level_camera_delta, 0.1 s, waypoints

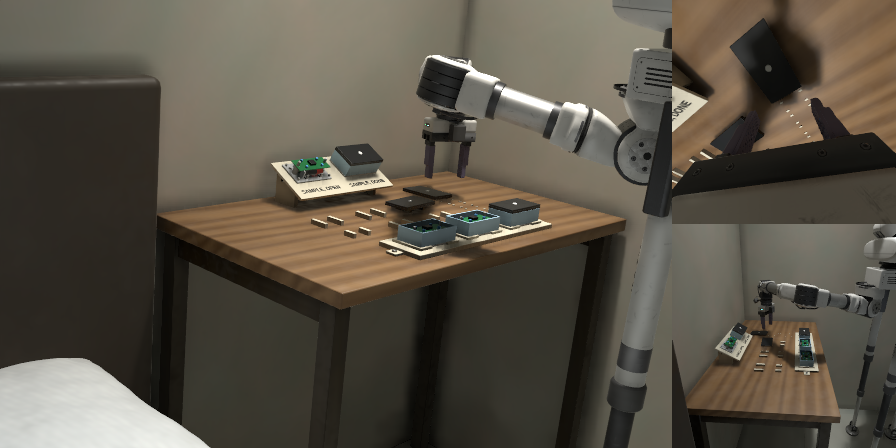R 281 415 2005, 1 100 -2, 93 -1 38, 72. Base. Camera 480, 2 27 96, 100 -9 0

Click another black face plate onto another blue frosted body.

R477516537501471500500 B500500500
